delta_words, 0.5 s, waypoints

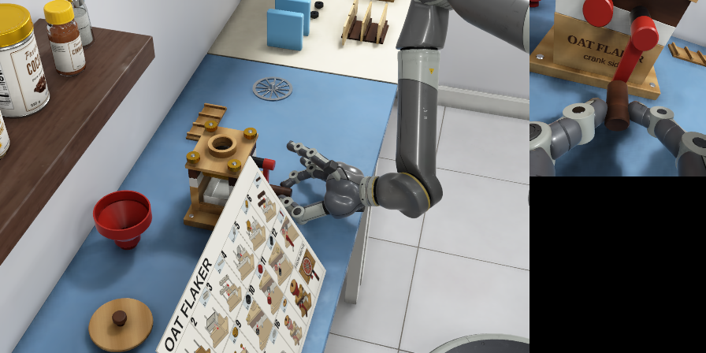R 42 1056 1112, -86 35 36, 29 -26 92, 17, tips 0 -22 175, 30 99 175, 0 18 177, -30 106 171. Base. Camera 1098, 0 67 74, 100 1 0

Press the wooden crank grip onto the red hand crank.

R left 10 up 2 away 3 tipaway 0 close 16t500522490i500500500m500465482r500503498 B500500500
